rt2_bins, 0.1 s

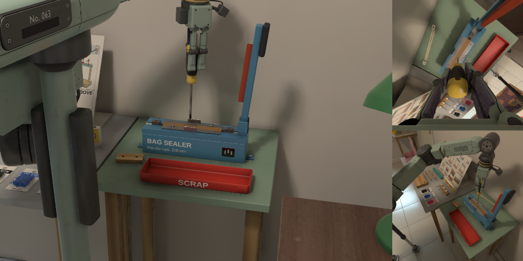R 761 -105 259, 0 3 -100, -78 -63 -2, 30. Base. Camera -449 -498 642, 87 27 -41, 31 -95 3

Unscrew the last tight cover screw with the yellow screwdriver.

0 129 125 128 128 129 86 255 128 128 128
